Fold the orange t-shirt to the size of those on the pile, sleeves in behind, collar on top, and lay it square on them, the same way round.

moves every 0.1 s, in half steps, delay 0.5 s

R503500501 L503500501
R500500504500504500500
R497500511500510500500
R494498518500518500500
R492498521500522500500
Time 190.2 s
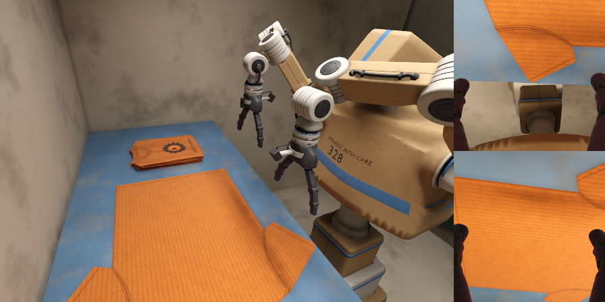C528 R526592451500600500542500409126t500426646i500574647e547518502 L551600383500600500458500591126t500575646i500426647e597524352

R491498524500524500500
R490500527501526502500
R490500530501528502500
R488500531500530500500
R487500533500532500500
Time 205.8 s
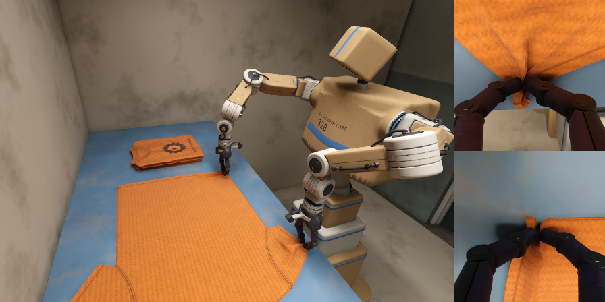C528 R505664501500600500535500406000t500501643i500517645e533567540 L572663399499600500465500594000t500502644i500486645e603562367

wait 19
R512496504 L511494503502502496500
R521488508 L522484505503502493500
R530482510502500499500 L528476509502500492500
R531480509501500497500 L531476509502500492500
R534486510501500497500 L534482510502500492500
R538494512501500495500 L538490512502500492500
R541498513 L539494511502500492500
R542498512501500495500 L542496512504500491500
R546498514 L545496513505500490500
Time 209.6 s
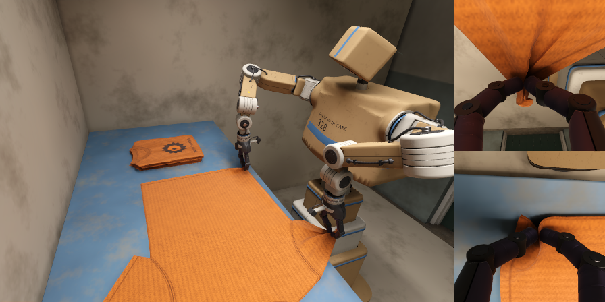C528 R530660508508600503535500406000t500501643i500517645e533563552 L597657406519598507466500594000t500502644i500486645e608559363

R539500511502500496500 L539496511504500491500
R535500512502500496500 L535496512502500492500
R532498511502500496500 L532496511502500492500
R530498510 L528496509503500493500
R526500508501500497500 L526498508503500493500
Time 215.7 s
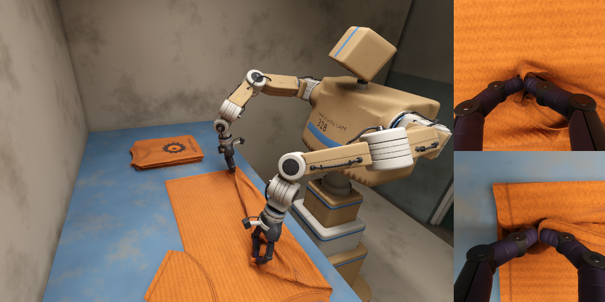C528 R513659500519598507535500406000t500501643i500517645e535567531 L531658379478597492465500594000t500502644i500487645e594565376

hold
hold
hold
R504494502 L507484503501500497500
R507488500501502497500 L509470504501500495500
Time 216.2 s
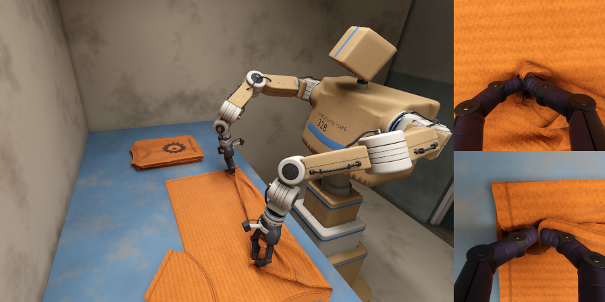C528 R513660500520598507535500406000t500501643i500517645e535567530 L531660379477597492466500594000t500502644i500487645e594566376

R510484501501502495500 L511460507502500492500
R512484500501500495500 L515458510504500491500e500484504
R514484501501500495500 L518454510504500491500e502480503
R516482500503500493500 L523452512504500488500e501478506
R517480501503500493500 L526450512504500488500
R518482503503500493500 L530454515503500486500
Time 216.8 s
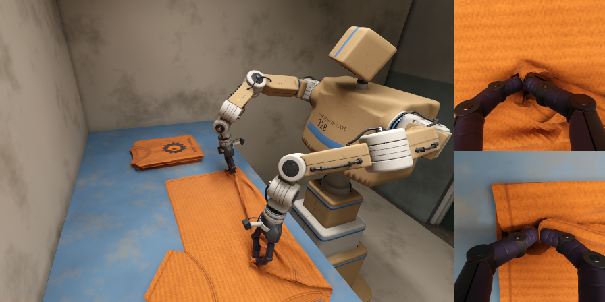C528 R514658500521597508534500406000t500501643i500517645e535566530 L532656380479598492466500594000t500502644i500487645e595563376

R521482504503500493500 L534452514503500486500
R524486504503500493500 L538454517505500485500
R525486503502500492500 L542458519505498485500e509468506
R526486505502500492500 L545462520505498485500e509468506
R529488506502500492500 L548464522505500485500
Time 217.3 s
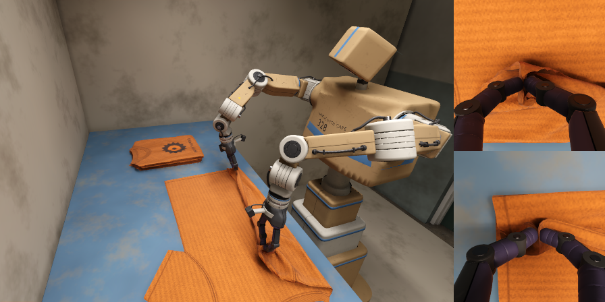C528 R517654500526596509534500406000t500501643i500517645e536564528 L537644382488599496466500594000t500502644i500487645e596556377

R532492506502500492500 L551468523505500485500
R533494508502500492500 L554474524505500485500e516474500
R533494508503500493500 L557478524505500485500e518468503
R531496509503500493500e501488506 L558482523505500485500e518474499
R531498509503500493500e502486503 L558484523506500487500e516484492
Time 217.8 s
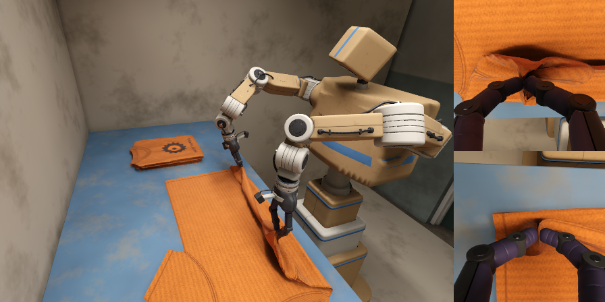C528 R523650501532594512534500406000t500501643i500517645e536562529 L547634387500600500465500594000t500502644i500487645e599548377

R534500510502500492500e500490507 L559488525506500487500e518486491
R534502510502500492500 L558492526504500488500e519482496
R530502510503500493500 L554494524504500488500e516486495
R527502510501500495500 L552496520503500489500
R526504508501500495500 L546498519504500491500
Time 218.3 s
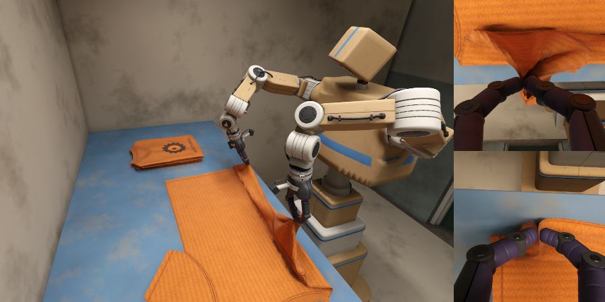C528 R531649503538591514534500406000t500501643i500517645e536560531 L561628393512599504465501594000t500502644i500487645e604542376

R523504507 L541500517503500493500
R514502503 L525500511
L509500504501500497500
hold
hold
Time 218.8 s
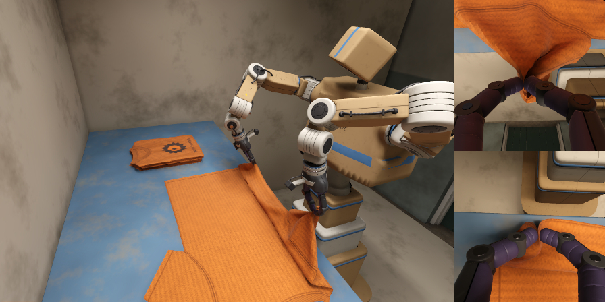C528 R538650505543589516534500406000t500501643i500517645e536559534 L574626398521598507465501594000t500502644i500487645e608539374

hold
hold
hold
hold
hold
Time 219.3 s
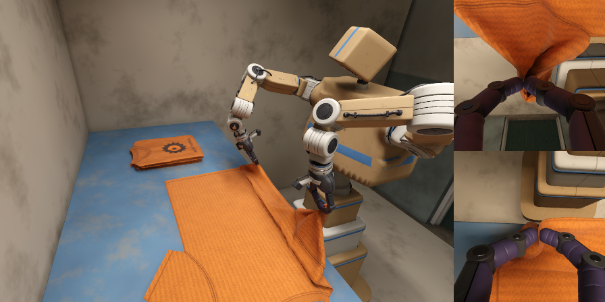C528 R540650505544588516534500406000t500501643i500517645e535560535 L579626400524597508465501594000t500502644i500487645e609539373

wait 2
R508500505 L516500507502500499500
R513500506 L530500510502500496500
R517500509 L541502513
R517502509499500503500 L544504515501500495500
R520504509 L549506519503500493500
R520504509 L552510520503500493500
R520506509498500501500 L554514519503500493500
R521508511499500503500 L551516518504500491500
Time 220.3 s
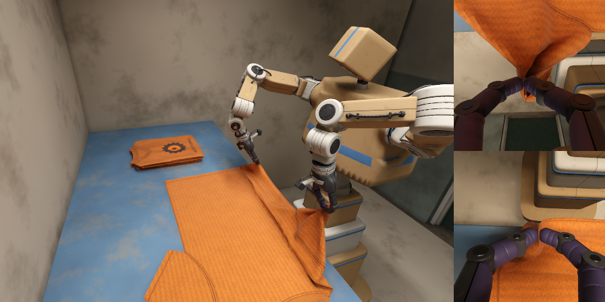C528 R542650506544588516534500406000t500501643i500517645e535560537 L584627401526596509465500594000t500502644i500487645e611540370

R522510510 L548520518504500491500
R520510509 L548524518503500493500e503514489
R517512509498500501500 L547526516503500493500
R517512509499500503500 L543526514503500493500
R516512507499500503500 L536528513503500493500
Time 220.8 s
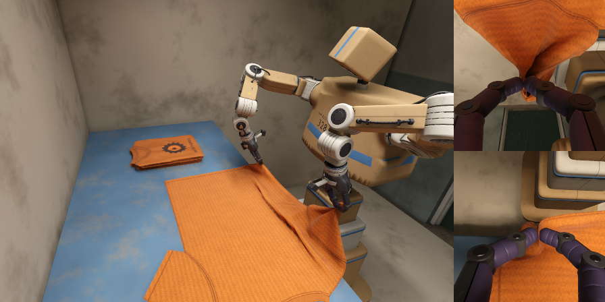C528 R547652508542589515534500406000t500501643i500517645e534561542 L597630406532594512465500594000t500502644i500487645e614543366

R513512506 L531528512503500493500
R510512505498500501500 L528526511
R510510505 L523520507502500496500
L515512505
hold
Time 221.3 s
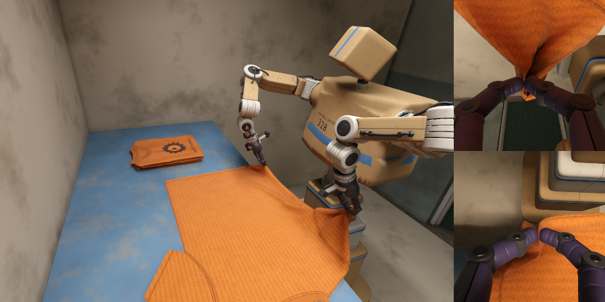C528 R551655510541590515534500406000t500501643i500517645e533563545 L608636410537592514466500594000t500502644i500487645e615547363

hold
hold
hold
hold
hold
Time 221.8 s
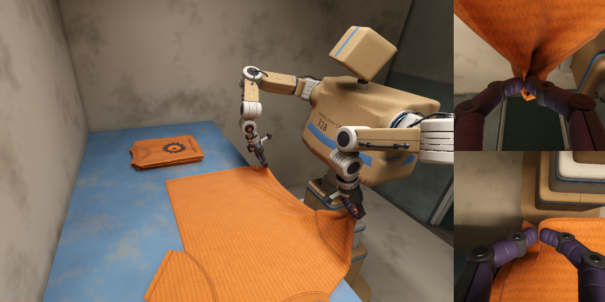C528 R552657511540590515534500406000t500501643i500517645e533564546 L612641411540590515466499594000t500502644i500487645e614551362

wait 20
R498498501 L493492497498500501500
R495494499 L485484495499500503500
R492490498 L479478492498500504500
R492490498 L478476490498500504500
R492490498 L473476490498500504500
R489490497 L470476490499500505500
R488490496 L466476486499500505500
R486490497 L463476485499500505500
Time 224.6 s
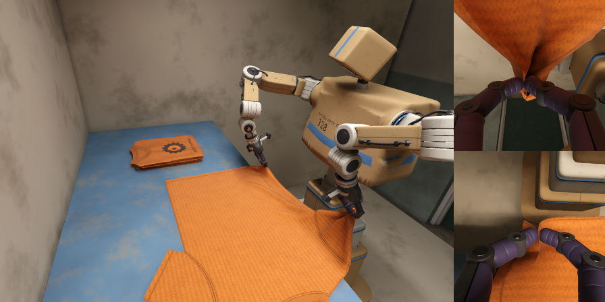C528 R551656511540590515534500406000t500501643i500517645e533564546 L610639410539591515465499594000t500502644i500487645e614550362

R486490497 L458478485497500507500e494476520
R485490495 L458478485497500507500e492480519
R485492495 L455480483497500507500e489482521
R484492496 L454482481497500507500
R484492496502500499500 L451486481495500508500
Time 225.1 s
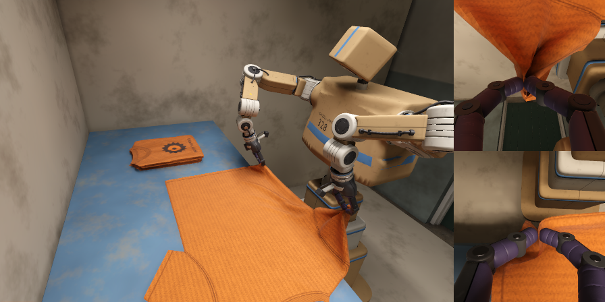C528 R548653510540590515534500406000t500501643i500517645e533562545 L601632407535593514465499594000t500502644i500487645e615545364

R482492494 L448488480495500508500
R482494494 L448492480497500507500
R481496495 L448494480497502507500
R481498495 L448498480496500509500
R481498492 L448504480496500509500
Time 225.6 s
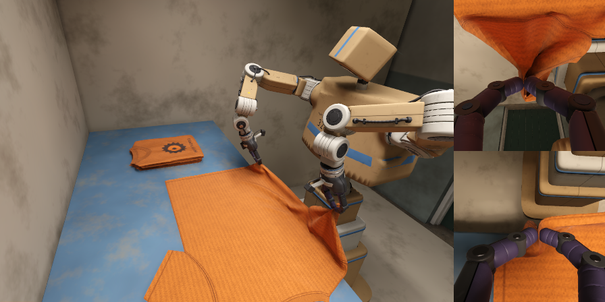C528 R543651508541590515534500406000t500501643i500517645e534561542 L588627402529595511465500594000t500502644i500487645e612540369

R482498494 L448508480496500509500
R482500494 L449510482497500507500
R482500494 L449514482497500507500
R482502494 L451518481496500509500
R484504496500500500500 L454524481496500509500
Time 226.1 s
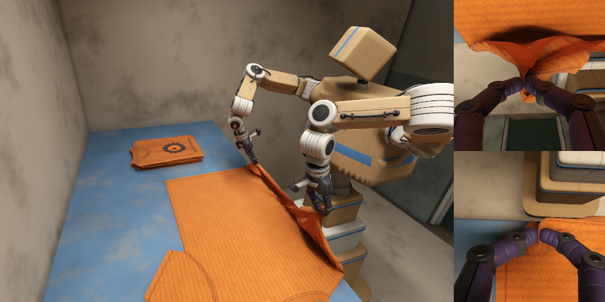C528 R538650506541590515534500406000t500501643i500517645e535560537 L574627397524597509465500594000t500502644i500487645e607540374

R484504496 L457526484496500509500
R484506496 L458530485497500507500
R485506495500500500500 L461532486498500508500
R488508496 L466536486497500507500
R488508496 L468538486496500509500e480536505
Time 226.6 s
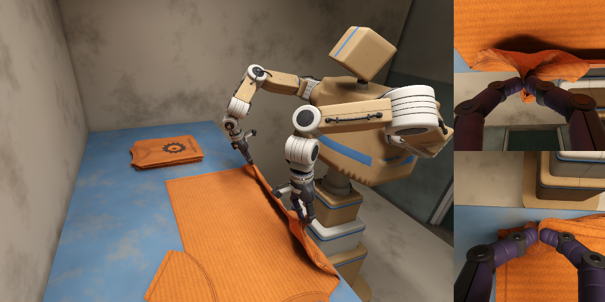C528 R533651505541590515535500406000t500501643i500517645e536561532 L561631391518598507465500594000t500502644i500487645e600543379

R489508497500500500500 L473540490e484540500
R492508498 L476540491497500507500
R492508498 L479542492497500507500
R492510498 L481542492497500507500e488538500
R493508497500500500500 L485540495497500507500e490538499
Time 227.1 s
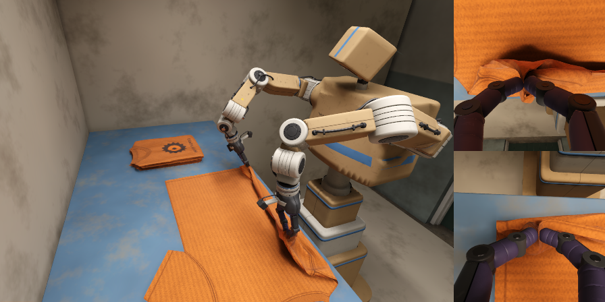C528 R529653504541590515534500406000t500501643i500517645e537564527 L550640388512599504466500594000t500502644i500487645e594551383

R495508499 L488538496499500505500
R496508500 L489536497499500505500
R497508499 L492532498e492534498
R500504500 L497518499
L502506499
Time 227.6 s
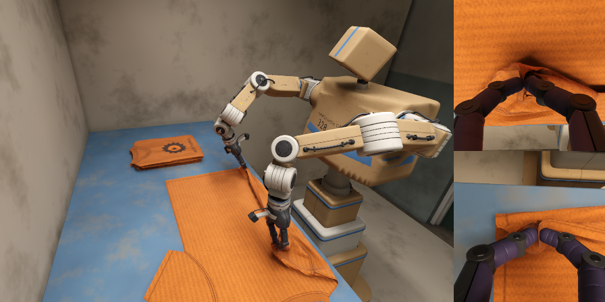C528 R526655503542590515535500406000t500501643i500517645e538567523 L544651385508600502465500594000t500502644i500487645e591561383

R501498502500500500500 L503500501499500503500
hold
L501498502
L501498502
hold
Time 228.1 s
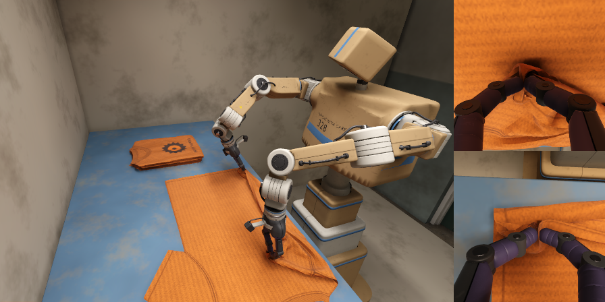C528 R525657502542589516535500406000t500501643i500517645e538568521 L542657385505600502465500594000t500502644i500487645e590566383

hold
L500500500498500501500
R501502502 L495502499498500504500
R499504503499500503500 L491502496497500507500
R498504504 L490502495498500508500
R498504504499500503500 L490502495498500508500
R497504502498500504500 L487504494496500509500
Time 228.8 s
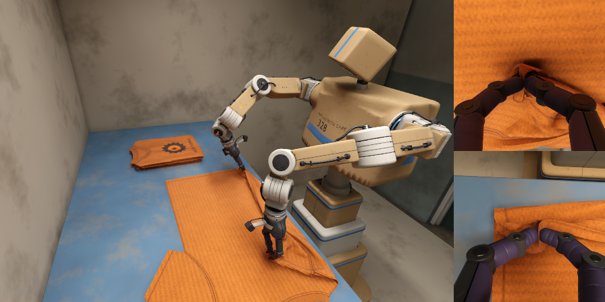C528 R525657502542589516535500406000t500501643i500517645e539569521 L542657384504600502465500594000t500502644i500487645e590566382

R497504502 L487504494496500509500
R497504502499500503500 L488504496496500509500
R498504501499500503500 L491502496497500507500
R499504503 L493502497497500507500
hold
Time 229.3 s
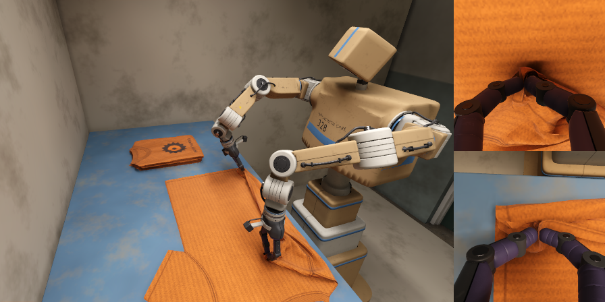C528 R524658503541590515535500406000t500501643i500517645e538569522 L539658383499600500465500594000t500502644i500487645e591567381

L500500500
hold
hold
hold
hold
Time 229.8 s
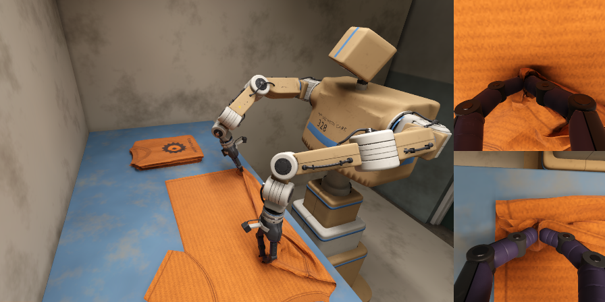C528 R523659503539591514535500406000t500501643i500517645e538569523 L536659382492600497465500594000t500502644i500487645e591567380

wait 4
R497500499499500503500
R493500497499500505500 L501500502
R490500495497500507500
R487500494496500509500 L501502502
R485502495496500509500
R491502496497500507500
R496500498
R500500500
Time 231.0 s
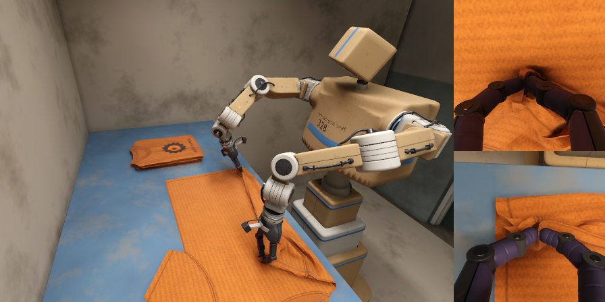C528 R522659502537592514535500406000t500501643i500517645e538569523 L536660382492600497465500594000t500502644i500487645e591567380

hold
hold
Rt500521486i500465481 L503500501502500499500i500534480
Rt500510492i500474488 Lt500488492i500524488
Rt500488501i500494498 Lt500509500i500503498
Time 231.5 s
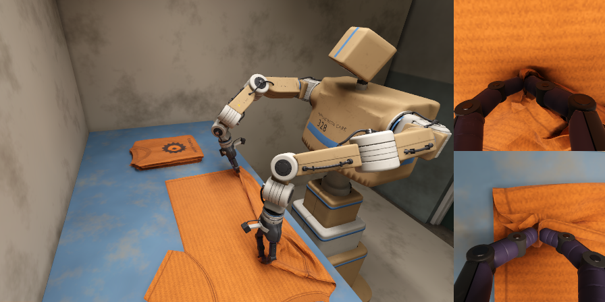C528 R519659501532594512535500406000t500501643i500517645e537569524 L536660382492600497465500594000t500502644i500487645e591568380

Rt500473503i500509502 Lt500524502i500487502
Rt500472503i500514503 Lt500526502i500483502
Rt500480502i500515503 Li500483503
Rt500493500i500507501 Lt500507500i500492501
Ri500502500 Lt500501500i500498500
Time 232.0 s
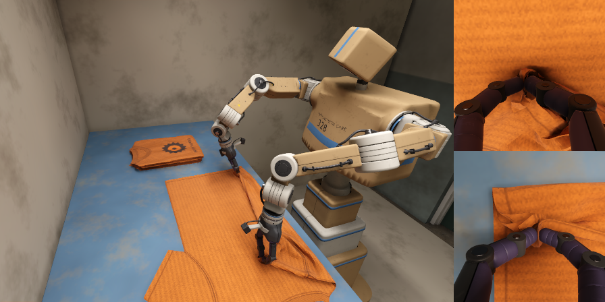C528 R519660501532594512535500406001t500498643i500515644e537569524 L536660382492600498465500594000t500505644i500488644e591568380

Lt500499500
hold
hold
hold
hold
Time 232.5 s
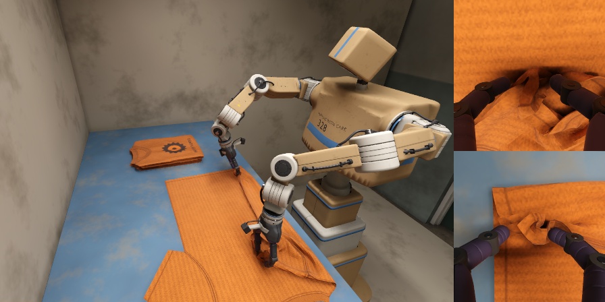C528 R519660501532594512535500406040t500471646i500528647e537569524 L536660382492600497465500594040t500529646i500472646e591568380

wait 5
R499500505499500503500 L495500499499500503500
R495502508499500505500 L489500497498500504500
R490504511497500507500 L485500495497500507500
R487504510496500509500 L482500494497500507500
R485504514496500509500 L481502492498500508500
R482502513496500509500 L477502493496500509500
R479500515496500509500 L476500491496500509500
R477498516497500511500 L475496489495500510500
R477496516496500512500 L475492489496500512500
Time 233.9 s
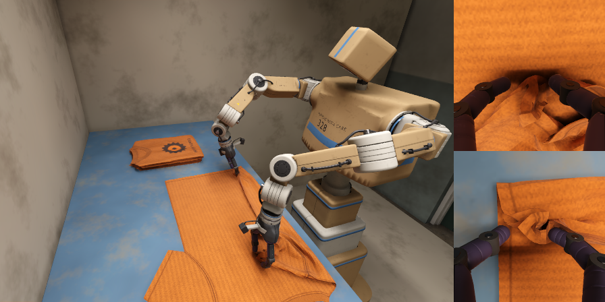C528 R516660502528596510535500406040t500471646i500528647e536568528 L532660381489599496465500594040t500529646i500472646e591568381

R476492514496500512500 L476490491497500511500
R476486514496500512500 L477486493496500509500
R477480512496500512500 L480482494495500510500
R480474510496500512500 L484474493496500512500
R484470508497500511500 L488470496497500511500
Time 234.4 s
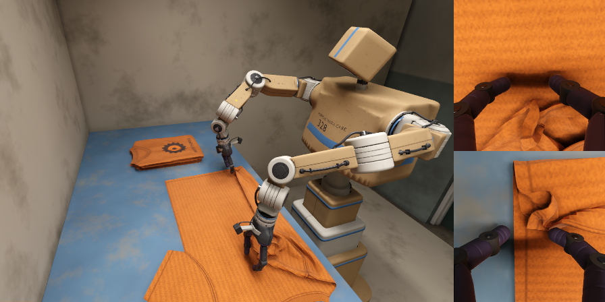C528 R510661506519598507535500406041t500471646i500528647e534566534 L526660378481598493465500594040t500529646i500472646e590570382

R484462505497500511500 L493464497496500509500
R486460504496500509500 L495460499496500509500
R489456502496500509500 L500458500498500508500
R492456498496500509500 L503458501497500507500
R495458496497500507500 L505460501497500507500
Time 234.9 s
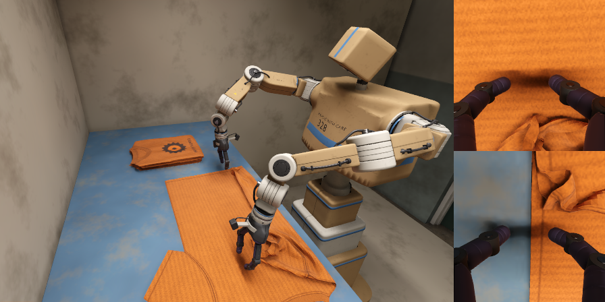C528 R504656509509600504535500406041t500471646i500528647e534562541 L520655376472596490465500594040t500529646i500472646e591567381

R498462497499500505500 L505464501499500505500
R501476497 L505478501
hold
L503498501
hold
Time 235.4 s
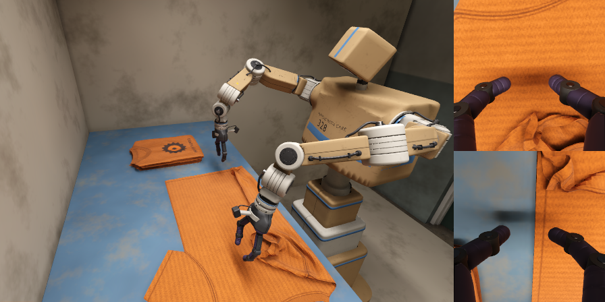C528 R501645508501600501535500406041t500471646i500528647e535555545 L519645376466593487465500594040t500529646i500472646e594561377

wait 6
L504500502 B501500500
L508500505 B503500500
L510498505 B504500500
R502500499 L512498504 B505500500
L515498505 B507501500
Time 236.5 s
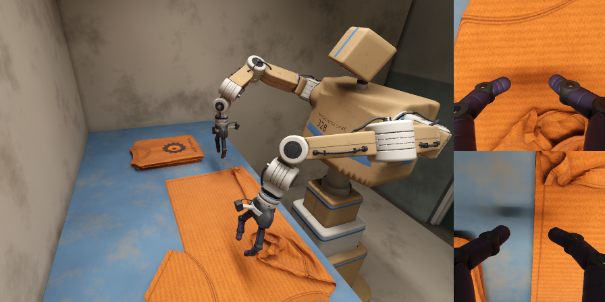C528 R500642508500600501535501406041t500471646i500528647e536553546 L520642376465593487465500594040t500529646i500472646e596559376

L518500506 B509501500
L519500508 B510500500
L522498510 B511500500
L523498512 B511501500
R503498501 L527500510 B513501500
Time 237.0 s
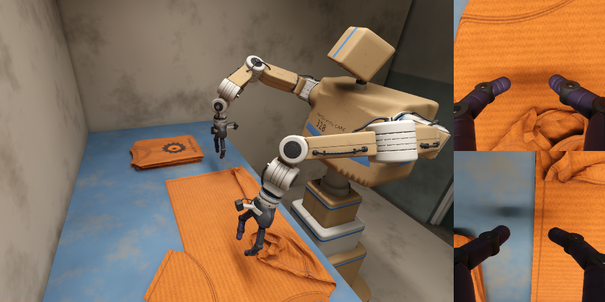C528 R499642507500600500535501406041t500471646i500528647e533553545 L520642376465593487466500594040t500529646i500472646e595558374

L528500511 B514500500
L529498513 B515500500
L532498514 B515501500
L533498513 B516501500
L533500513 B517501500
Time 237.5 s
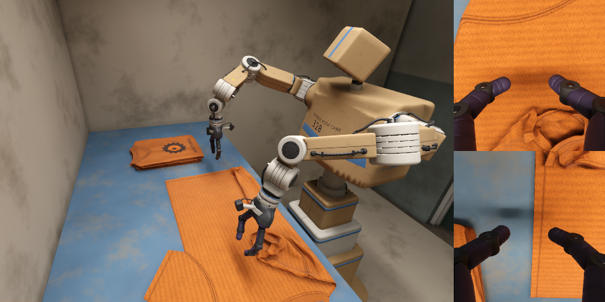C528 R493642505500600501535501406041t500471646i500528647e528553542 L520642376465593487465500594040t500529646i500472646e593557369

L533500515 B517501500
L534500514 B517501500
L534498514 B518501500
L535498516 B518501500
L534500514 B518501500
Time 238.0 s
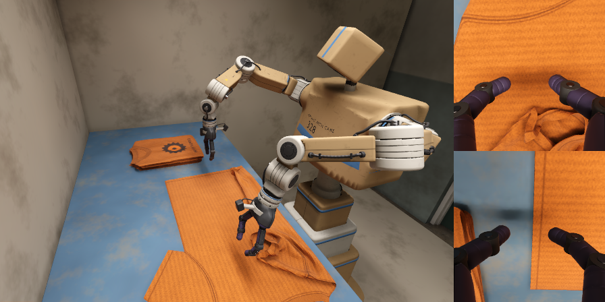C528 R487642502500600501535501406041t500471646i500528647e523553540 L520642376464593487465500594040t500529646i500472646e590556364

L536500513 B518500500
L534500514 B518500500
L533500515 B517501500
L533500515 B516501500
L533498513 B517501500
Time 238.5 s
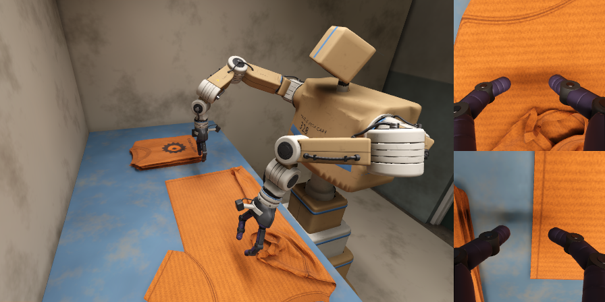C528 R478642498500600501535501406041t500471646i500528647e514553537 L520642376464593487465500594040t500529646i500472646e585555357

L529498513 B516501500
L529498513 B515501500
L528500511e503490501 B514500500
L526500512 B513500500
L523500512 B512501500
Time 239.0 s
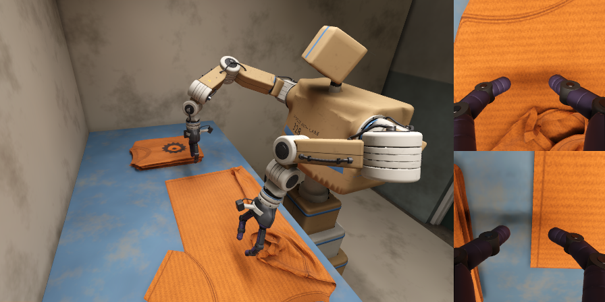C528 R470642495500600501535501406041t500471646i500528647e504553533 L520642376464593487465500594040t500529646i500472646e579554351

L521500508 B510501500
L520498506 B509500500
L517498509 B508500500
L513500506 B507500500
L512500504 B506501500
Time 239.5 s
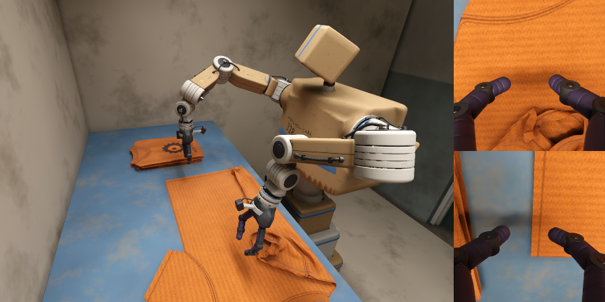C528 R463642492500600501535501406041t500471646i500528647e498553530 L520642376465593487466500594040t500529646i500472646e573553348

L509500504 B504500500
L507498503 B503500500
hold
hold
L503500501
